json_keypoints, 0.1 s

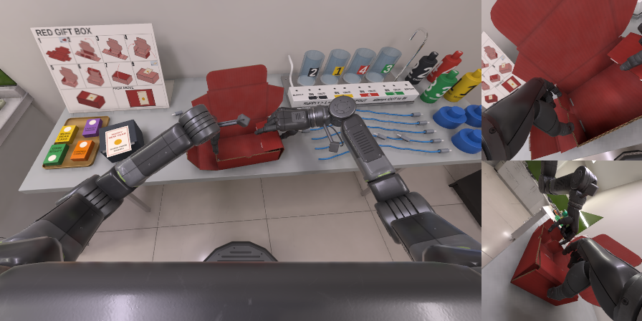R 481 -99 943, 22 50 -84, -16 86 48, 57, tips 15 -2 124, 15 95 126, 6 44 75, -10 40 66, -21 39 59. L 457 85 938, 0 -4 -100, -98 -17 1, 43, tips 15 -8 124, 15 -88 126, 6 -43 75, -10 -41 66, -22 -39 60. Base. Head 0 58. Camera 61 -1 1455, 53 0 -85, 0 -100 0
{"right": {"points": [454.2, -159.5, 1043.4, 487.0, -132.4, 924.8, 475.0, -65.9, 961.6], "thumb": [14.9, -2.4, 124.0], "index": [15.1, 95.2, 125.6], "middle": [6.0, 43.7, 74.7], "ring": [-9.5, 40.2, 66.4], "little": [-21.4, 39.3, 59.4]}, "left": {"points": [457.2, 89.9, 1057.6, 425.9, 80.0, 938.0, 487.9, 90.9, 937.4], "thumb": [14.8, -8.0, 124.3], "index": [14.7, -88.5, 126.0], "middle": [6.4, -43.5, 74.5], "ring": [-10.2, -40.6, 66.0], "little": [-21.6, -38.7, 59.8]}, "base": [0.0, 0.0, 0.000], "head": [0.000, 1.013]}

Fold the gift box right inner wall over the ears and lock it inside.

{"right": {"points": [455.1, -157.9, 1043.2, 486.9, -128.8, 925.2, 475.6, -64.8, 961.4], "thumb": [15.0, 0.0, 124.2], "index": [15.2, 95.4, 125.6], "middle": [6.0, 43.8, 74.8], "ring": [-9.5, 40.2, 66.5], "little": [-21.0, 39.4, 58.6]}, "left": {"points": [456.9, 89.9, 1054.3, 425.5, 80.0, 934.7, 487.3, 90.8, 934.0], "thumb": [15.3, -9.4, 124.4], "index": [14.8, -86.3, 126.0], "middle": [6.4, -43.5, 73.7], "ring": [-10.2, -40.6, 65.4], "little": [-21.0, -39.2, 58.9]}, "base": [0.1, 0.0, 0.000]}
